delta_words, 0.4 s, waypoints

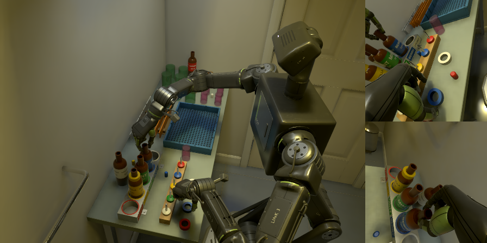R -132 860 869, 0 100 0, -82 0 -58, 9, tips 15 30 124, 16 63 125, 6 45 63, -10 43 56, -22 41 51. L 39 975 699, 0 100 -1, 53 -1 -85, 41, tips 15 -8 124, 15 -85 125, 6 -43 74, -10 -40 66, -21 -39 59. Base. Camera 1021, 1 64 77, 100 -2 0

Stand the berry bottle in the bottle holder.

R up 2 tipaway 0 open 6t500495500i500505501m500500500r500500500l500500500 L right 0 close 1t500500500i500500500m500500500r500500500l500500500 B500500500
